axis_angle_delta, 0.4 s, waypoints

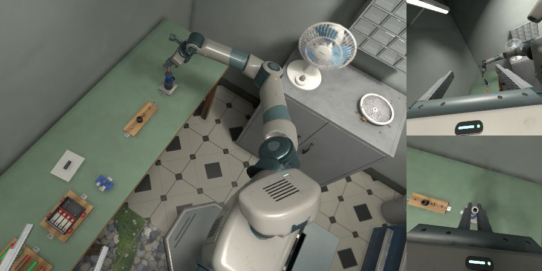R 712 -536 1005, 51 6 -86, 12 -99 0, 15. L 383 259 1531, 30 -95 -7, -91 -26 -32, 128. Base. Camera 218 177 2094, 11 -40 -91, -84 -53 13

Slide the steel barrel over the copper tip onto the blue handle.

right position: 0.0 0.0 -1.3; rotation: -0.17 -0.99 0.04 0.1; gripper: 0.0
left position: 0.0 0.0 0.0; rotation: -0.24 -0.97 0.00 0.1
base: 0.0 0.0 0.0
